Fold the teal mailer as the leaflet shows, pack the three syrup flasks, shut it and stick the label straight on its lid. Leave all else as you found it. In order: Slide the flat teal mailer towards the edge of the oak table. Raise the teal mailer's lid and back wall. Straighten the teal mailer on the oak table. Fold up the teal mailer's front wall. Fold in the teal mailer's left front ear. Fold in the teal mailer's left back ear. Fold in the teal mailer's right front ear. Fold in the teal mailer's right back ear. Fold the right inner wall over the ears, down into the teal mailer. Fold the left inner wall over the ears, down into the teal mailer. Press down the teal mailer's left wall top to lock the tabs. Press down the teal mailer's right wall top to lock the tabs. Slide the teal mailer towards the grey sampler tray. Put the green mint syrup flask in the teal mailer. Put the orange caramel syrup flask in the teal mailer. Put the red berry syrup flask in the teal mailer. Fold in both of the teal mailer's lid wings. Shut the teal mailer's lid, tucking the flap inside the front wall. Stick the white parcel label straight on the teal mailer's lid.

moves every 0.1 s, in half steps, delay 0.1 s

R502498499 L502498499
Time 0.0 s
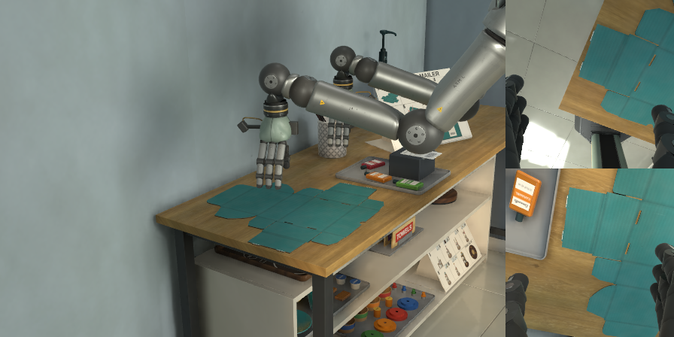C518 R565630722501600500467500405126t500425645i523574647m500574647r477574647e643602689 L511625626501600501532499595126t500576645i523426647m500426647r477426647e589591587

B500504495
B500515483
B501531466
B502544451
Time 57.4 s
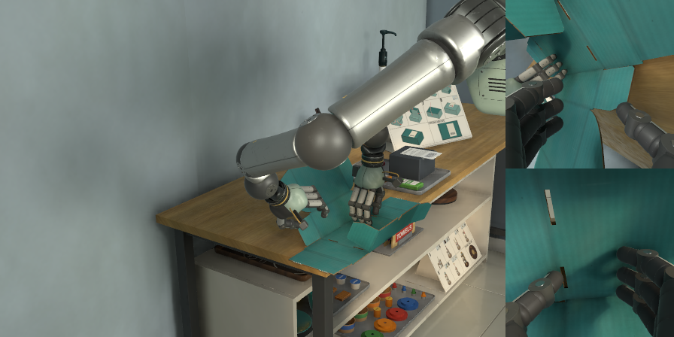C518 R575671663496600502436499423056t500463645i523536646m500536646r477535646e631569702 L526656624549561562419559506055t500537645i523465646m500465646r477464646e527576523

L509542546504506509500
L529518526
Ri500506502 L536498506498498501500
L536484488495492493500
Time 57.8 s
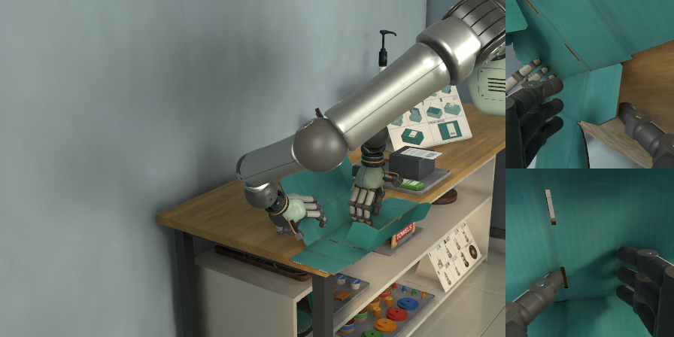C518 R575671664496600502436499423055t500463645i523536646m500536646r477535646e630568702 L530661630549562562418556509055t500537645i523465646m500465646r477464646e528579527

L540476482491488489500
Rt500502500 L546476486486480484500
L552482499486474482500t500499500
L556490513489472485500
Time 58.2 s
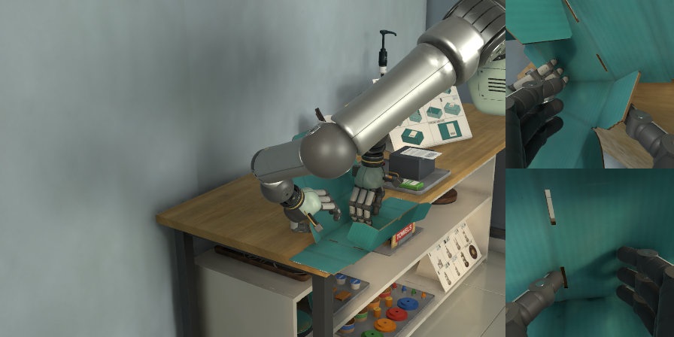C518 R575671663496600502436499423056t500462645i523536646m500536646r477535646e631568702 L539657628546562563424565492056t500539645i523465646m500465646r477464646e531580518

L554496522493470490500e519514474
Rt500502501 L549502531496470495500t500498499
L541508539497474499500t500497499
L534510546498476501500
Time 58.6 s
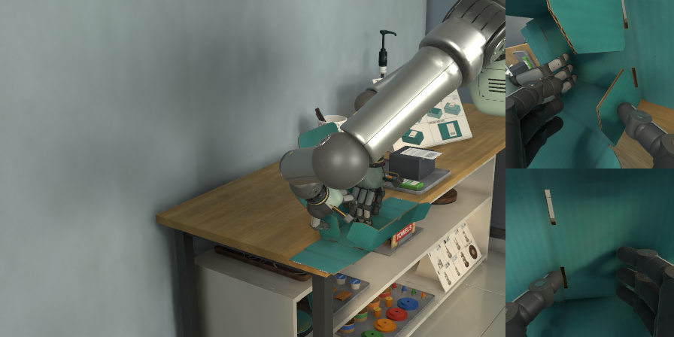C518 R575671663496600502436499423056t500463645i523536646m500536646r477535646e631569702 L549657634535563569431567473055t500538645i523465646m500465646r477464646e536584514

L524512550498478501500t500498500
L511514550499482503500
L503516542499488503500
Ri500506502 L500512529500494500500
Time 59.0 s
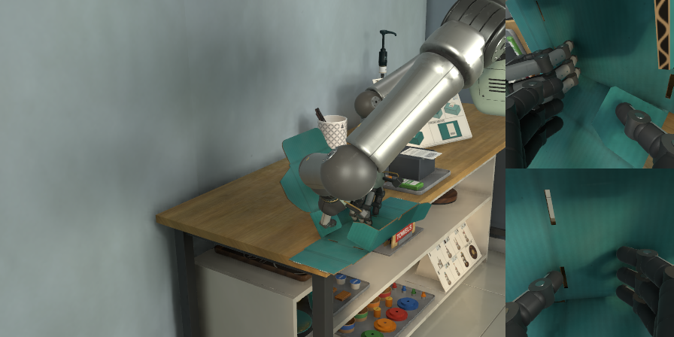C518 R575671663496600502436499423056t500463645i523536646m500536646r477535646e631569702 L552660644524564572435566463053t500536644i523465646m500465646r477464646e539590519

L497508517
L497504508t500501501
L499504507
L499504507
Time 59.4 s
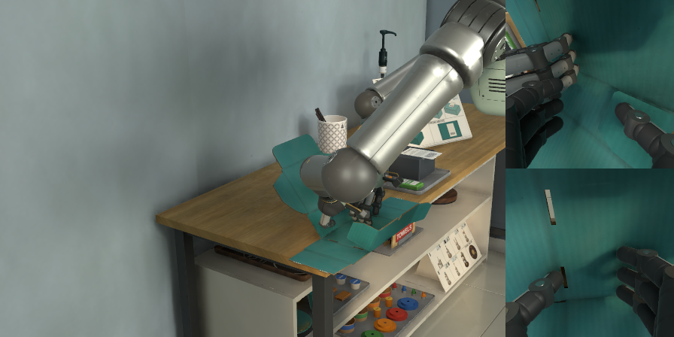C518 R575671663496600502436499423056t500463645i523536647m500536646r477535646e631569702 L552661646524564573435566463053t500536645i523465646m500465646r477464646e540592522

Rt500501500 L499504507t500501500
hold
Lt500502500
Rt500501501
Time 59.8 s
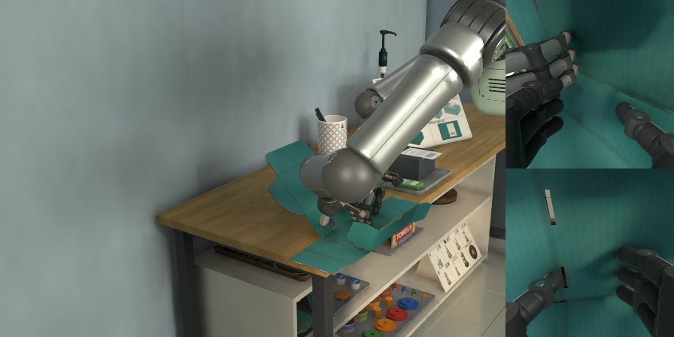C518 R575671663496600501436498423056t500462645i523536647m500536646r477535646e631569702 L551661647524564573435566463054t500537645i523465646m500465646r477464646e540592522

hold
R505516498t500500501i500507502r500501500 L501500497t500499500i500501500m500502500r500501500
R511490486503500503500e501494502 L503490481500502500500t500495500i500505500m500505500r500505500
R521462473i500508502e499482507 L504480463500506500500t500491500i500508500m500508500r500508500
R525432472506500504500i500501500e497468512 L502472455502512499500t500489500i500511500m500511500r500511500
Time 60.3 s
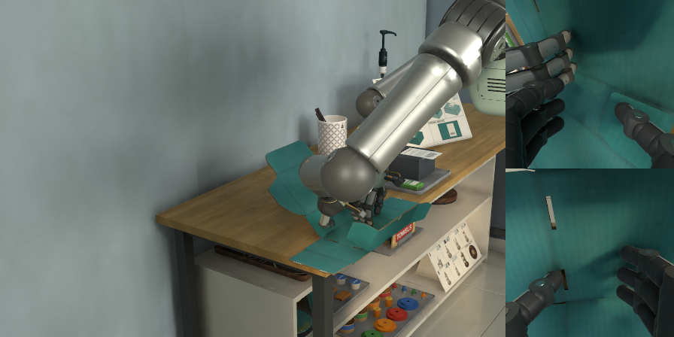C518 R577666660495600503436499423056t500462646i523542649m500536646r477536646e631567703 L551659642526564572434566465043t500532645i523470646m500470647r477470646e539590519

R531418476t500500499i500496498e488442518 L500466454502516499500t500495500i500504500m500503500r500504500
R537414486502502505500i500495498e492416527 L493464459502516499500t500494499i500503500m500503500r500503500
R546418495498504510500e528438538 L491466465496514502500t500486496i500507499m500507499r500507499
R561442495482510519500i500498500 L505470476475500509500t500478492i500511497m500512497r500511497
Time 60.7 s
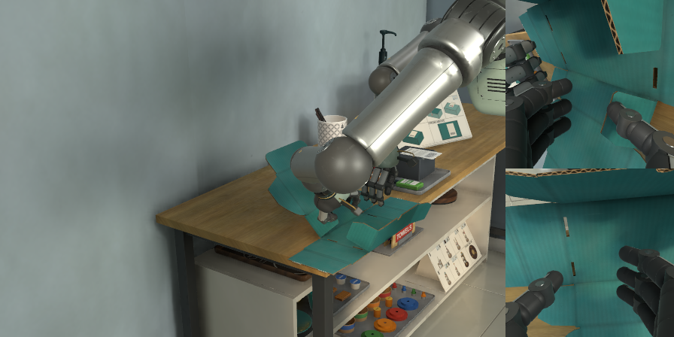C518 R584650657490599504435496424056t500463645i523537647m500536646r477536646e632553709 L550652634533564569431566472031t500524644i523475646m500475646r477475646e535582513

R575468491468516527500i500499500 L518476486453486518500t500501501i500500501m500501500r500500501
R583484490463520534500 L525478491445480524500t500505503i500500501m500500501r500500501
R579494487463520534500 L523480492449480523500
R568498485465518531500 L515482494454482520500
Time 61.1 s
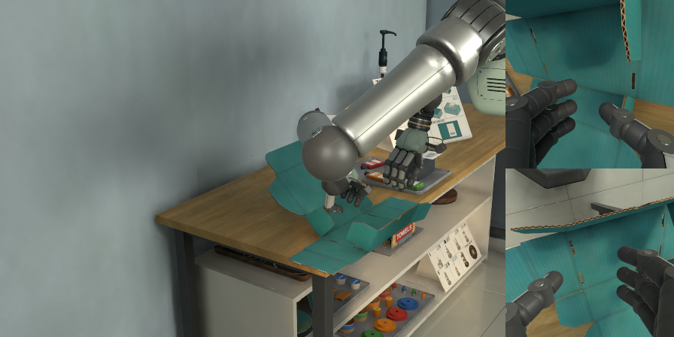C518 R600645654467593483430464439056t500462645i523537647m500536646r477536646e672557720 L554648631515588544428541443024t500521644i523478646m500479646r477478646e530581525

R552498488472514526500 L510488493464486518500e477494611
R542500490477512523500 L508490494469488514500e475476607
R541502489478512520500 L510490498471488513500e467448613
R538514488480510520500 L509500500471488513500e466424620
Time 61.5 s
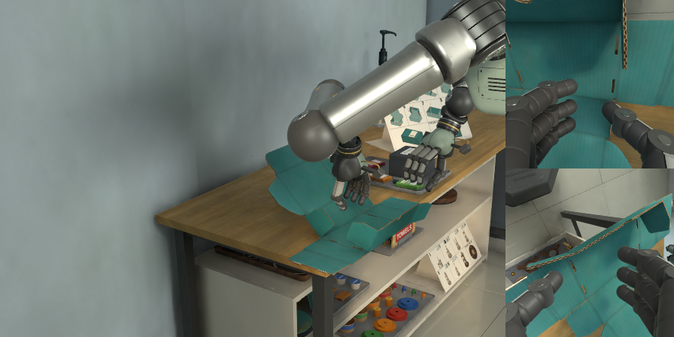C518 R610644651450581471432442455056t500462645i523537647m500536646r477536646e702556716 L556646629502597522431517429025t500522645i523479646m500479647r477478646e524575548

R529544481485508515500 L510522507470488511500e482430624
R517558479490506511500 L509548516473490508500e503454610
R506536484 L507572521483496501500e512476582
R499510494 L504584518e513488553
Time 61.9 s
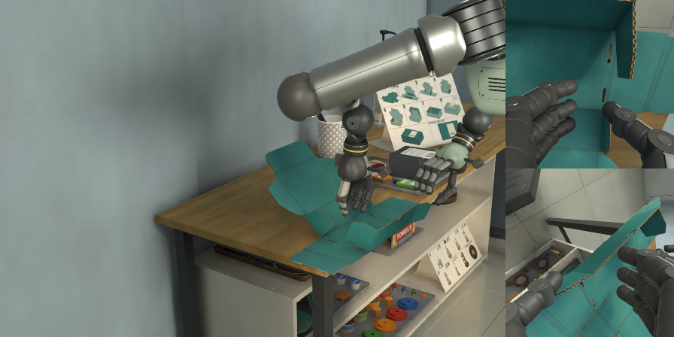C518 R614653648442574466436433463056t500462645i523537647m500536646r477536646e707560712 L558656632495600503436499423025t500522645i523479646m500479647r477479646e523564571

L501578508499500498500e512504527
L500564500e513520510
L503550497
L503534497
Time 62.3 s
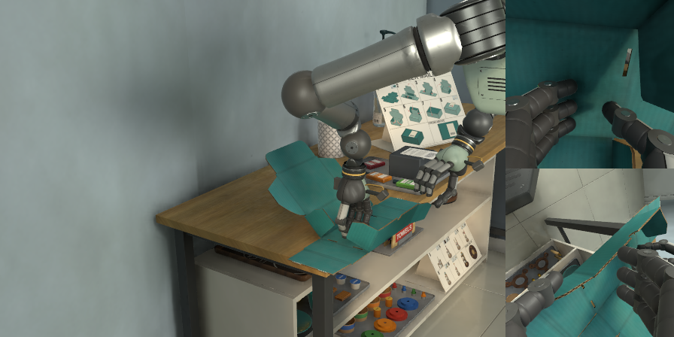C518 R614653648442574467436433463056t500462645i523537647m500536646r477536646e707560712 L558671634496600503436500424025t500523645i523480645m500480646r477479646e526567575

L499516498
hold
Li500498502m500498501
Li500497502
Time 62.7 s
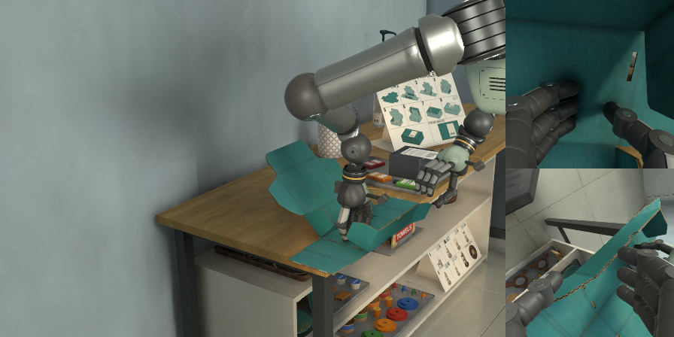C518 R614653648442574467436433463056t500462645i523537647m500536646r477536646e707560712 L558671634496600503436500424025t500523645i523481645m500480646r477479646e526567575

Li500497503
Li500496503m500497501
R497498497
hold
R497498497 Li500495503
Lm500496501
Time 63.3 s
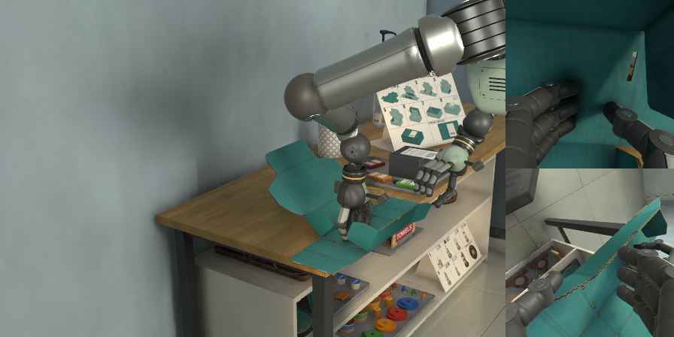C518 R613653648442574467436433463056t500462645i523537647m500536646r477536646e706560712 L558671634497600503436500424025t500523645i523481645m500480646r477479646e526567575

Li500494503
Ri500499500 Li500494504
R491516509 Li500493504
R477540523
R471536534 Li500492504m500497501
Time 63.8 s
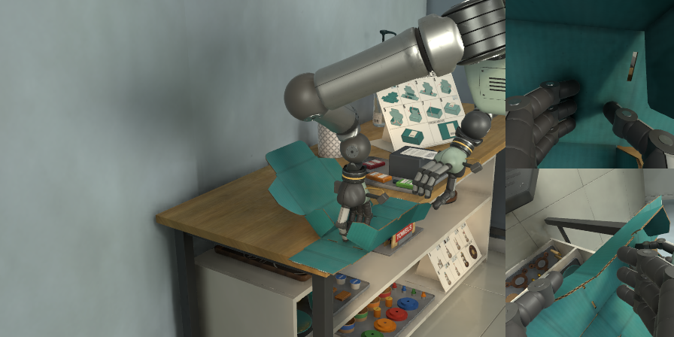C518 R611658650442574467436433463056t500462645i523536647m500536646r477536646e704562713 L558671634497600503436500424027t500523645i523481646m500479646r477479646e526567575

R471512539500502500500
R469494540 Li500491504
R467488534e481488511
R457488527500498500500 Li500490504
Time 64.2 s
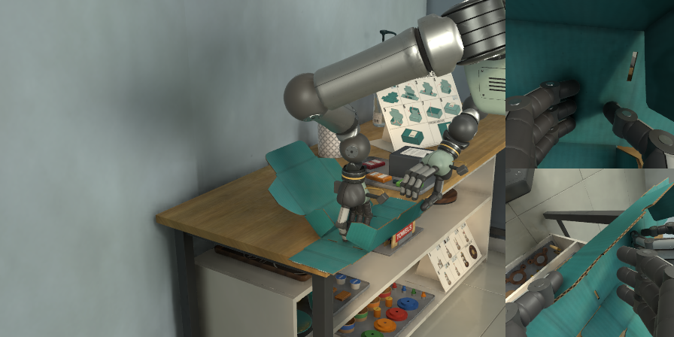C518 R605658659441574467435433464056t500462645i523536647m500536646r477536646e700561714 L558671634497600503436500424027t500523645i523481646m500478646r477479646e526567575

R450490515500494500500
R449496503497484503500 Li500489504
R448498490496476506500t500501501 Lm500497501
R453502477495470509500 Li500488504
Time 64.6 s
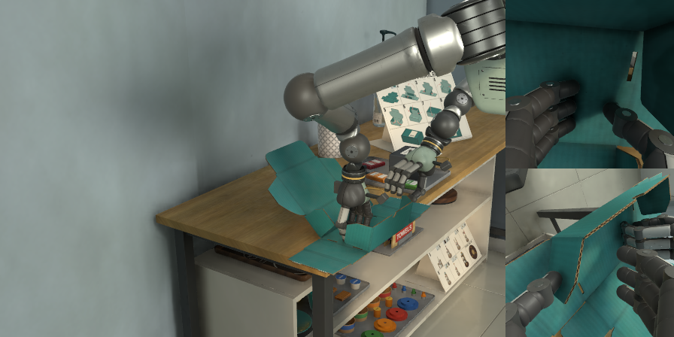C518 R594657660444572459441431458057t500462645i523536647m500536646r477536646e691563716 L558671634497600503435500424027t500523645i523481646m500478647r477479646e526567575

R459506466495468509500t500502501
R471510458494468507500 Li500487505m500498502
R479510452492470508500
R492510451493474505500t500501500 Li500487505
